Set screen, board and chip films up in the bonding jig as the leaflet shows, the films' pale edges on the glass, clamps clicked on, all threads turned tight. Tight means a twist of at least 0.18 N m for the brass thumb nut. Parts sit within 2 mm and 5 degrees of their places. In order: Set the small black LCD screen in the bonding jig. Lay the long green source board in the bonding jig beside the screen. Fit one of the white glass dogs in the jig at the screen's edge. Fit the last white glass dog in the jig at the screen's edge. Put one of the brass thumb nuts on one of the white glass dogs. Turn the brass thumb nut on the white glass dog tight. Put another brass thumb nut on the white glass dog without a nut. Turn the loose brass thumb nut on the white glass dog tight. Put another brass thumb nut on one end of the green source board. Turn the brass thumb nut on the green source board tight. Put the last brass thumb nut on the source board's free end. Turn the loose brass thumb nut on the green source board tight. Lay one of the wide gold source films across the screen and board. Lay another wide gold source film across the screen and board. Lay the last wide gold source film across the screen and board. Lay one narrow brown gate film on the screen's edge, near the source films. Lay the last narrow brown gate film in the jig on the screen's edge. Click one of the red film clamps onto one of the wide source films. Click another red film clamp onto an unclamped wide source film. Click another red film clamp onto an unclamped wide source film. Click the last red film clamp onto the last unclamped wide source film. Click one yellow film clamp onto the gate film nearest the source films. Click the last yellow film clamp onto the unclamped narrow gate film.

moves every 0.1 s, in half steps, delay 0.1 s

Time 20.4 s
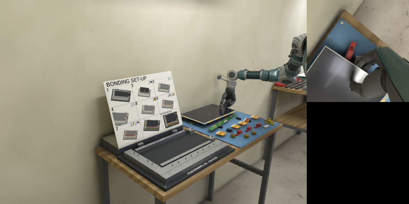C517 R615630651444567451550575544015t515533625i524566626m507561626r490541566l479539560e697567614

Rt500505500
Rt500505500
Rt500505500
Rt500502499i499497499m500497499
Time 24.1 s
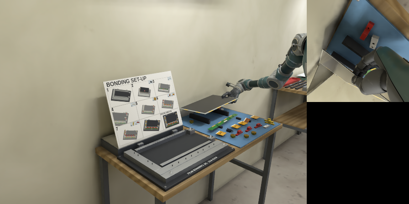C517 R616613652427474436481597483000t516544623i521556623m506556624r490543556l478542551e682573612

R501496480
R497496458
R498496432498500506500
R497492416i497488495e559544442
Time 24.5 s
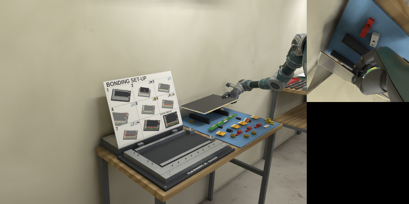C517 R616613649428474436480597482000t515544623i523555623m506556624r490543556l478542551e686576609

R496492408498500508500e556540438
R494494408e544536437
R494496410498500508500i499486494e534534436
R492494408500500508500e532530436
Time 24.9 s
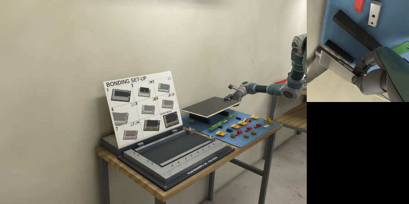C517 R614612631428472436477596483000t516544623i522556623m506556624r490543556l478542551e698585595

R492494408500500508500e528526436
R494494408i497488495e526524436
R494496408498500506500e522522437
R492496408498500508500e520518439
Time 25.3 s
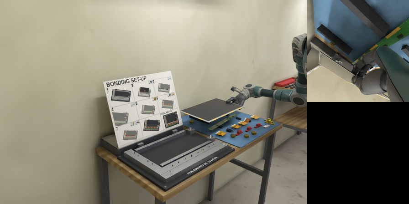C517 R613611612429470436474595485000t516544623i523555623m506556624r490543556l478542551e705591581

R493496418e517514445
R496496434498498506500e509510457
R497496458e504506474
R499498482e499502490
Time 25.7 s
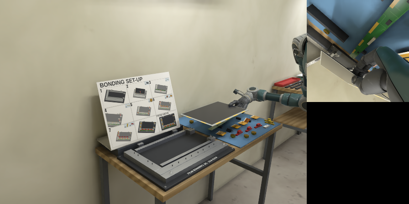C517 R611611596430468436471595485000t516544623i522556623m506556624r490543556l478542551e709594569

Re498502498
hold
hold
B501503501
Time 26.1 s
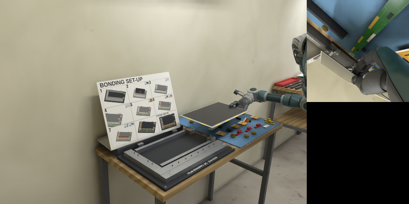C517 R611611594430468436471594485000t516544623i522556623m506556624r490543556l478542551e710594568

B506512505
Rt505542470i499487494m498476484 B513524510
B520537515
B525547519
